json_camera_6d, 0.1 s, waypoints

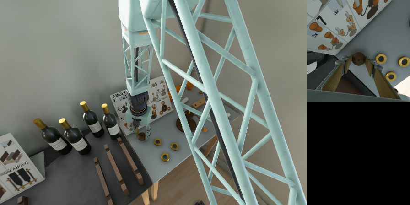R -77 210 827, 0 72 69, 96 19 -20, 56. Base. Camera 780, 0 -72 -69
{"arm": {"position": [-0.077, 0.210, 0.827], "rotation": [0.281, -0.666, 0.691, 0.960, 0.194, -0.203], "gripper": 0.056}, "base": [0.000, 0.000, 0.000]}

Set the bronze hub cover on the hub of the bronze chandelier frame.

{"arm": {"position": [-0.017, 0.155, 0.809], "rotation": [0.283, -0.664, 0.692, 0.959, 0.196, -0.204], "gripper": 0.054}, "base": [0.000, 0.000, 0.001]}
